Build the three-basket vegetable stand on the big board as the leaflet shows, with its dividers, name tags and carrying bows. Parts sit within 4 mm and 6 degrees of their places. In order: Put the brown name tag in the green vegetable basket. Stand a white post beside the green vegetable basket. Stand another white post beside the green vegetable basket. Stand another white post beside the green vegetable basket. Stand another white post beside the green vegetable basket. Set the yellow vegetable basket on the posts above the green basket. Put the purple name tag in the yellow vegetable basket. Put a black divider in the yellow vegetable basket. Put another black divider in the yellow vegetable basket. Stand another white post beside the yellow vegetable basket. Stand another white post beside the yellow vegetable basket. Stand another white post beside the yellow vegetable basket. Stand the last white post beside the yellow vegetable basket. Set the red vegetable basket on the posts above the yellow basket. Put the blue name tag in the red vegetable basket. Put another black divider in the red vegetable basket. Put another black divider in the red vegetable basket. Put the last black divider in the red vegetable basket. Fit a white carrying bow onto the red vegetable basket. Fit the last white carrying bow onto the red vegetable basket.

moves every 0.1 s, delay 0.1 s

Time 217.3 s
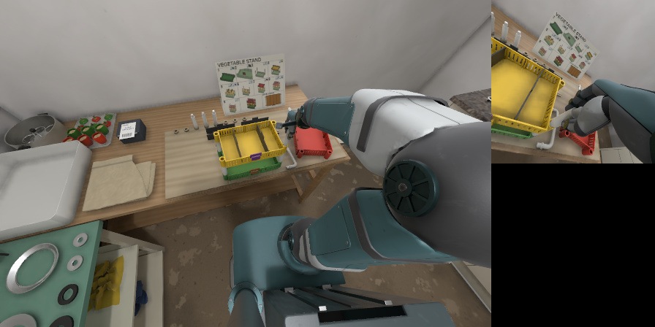C558 R544626365500600500506500600014t515531624i524561625m507561626e542527261 E496558

R500506500
hold
hold
Rt501511497i499496499m499494498
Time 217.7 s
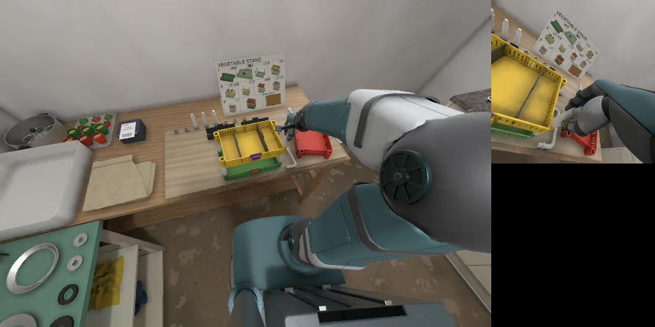C558 R544629365500600500506500600014t515531624i524561625m507561626e542527263 E496558

Rt500504499i500499500m500498499
Rt500499500i500501500m500501500
Rt500497500i500503500m500503500
Rt500495500i500505500m500505500
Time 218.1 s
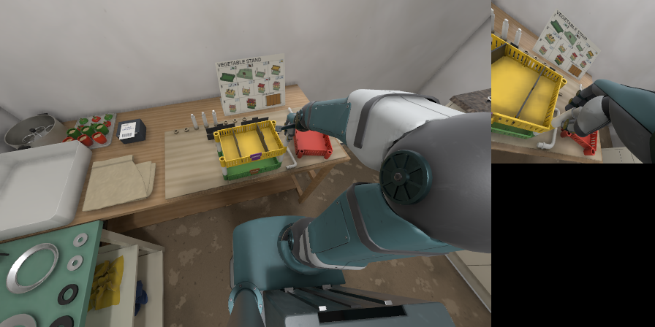C558 R544629365500600500506500600018t515529624i524563625m506562626e542527263 E496558

Rt500489500i500512500m500513500
Rt500492500i500509500m500510500
Ri500505500
Rt500499500m500501499
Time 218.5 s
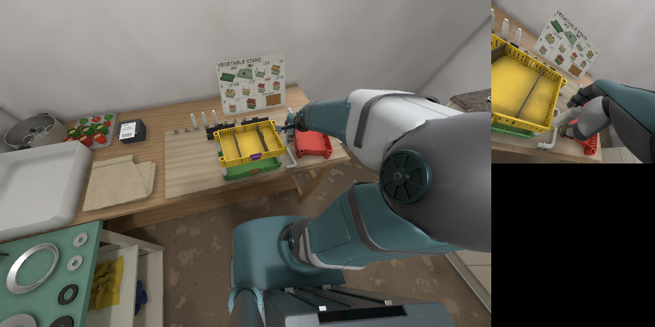C558 R544629365500600500506500600038t515520624i524573625m506574626e542527263 E496558

hold
R500498500m500499500
R500490500
R500480500
R500473500
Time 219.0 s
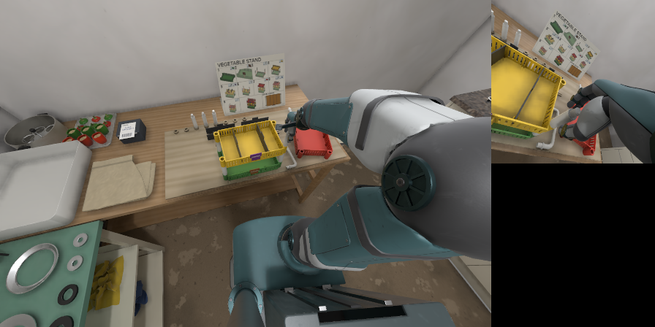C558 R544624365500600500506500600037t515520624i524573625m506573625e541527260 E496558

R498471502
R491474508499497500500
R481479516499494500500
R470491525500492500500
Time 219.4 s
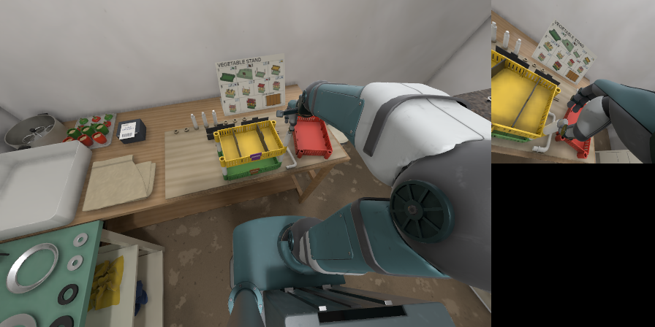C558 R541613368500600500502500600037t515520624i524573625m506573626e542527258 E496558

R462501531500491500500
R459508533500491500500
R458512533500491500500
R458514532501492501500
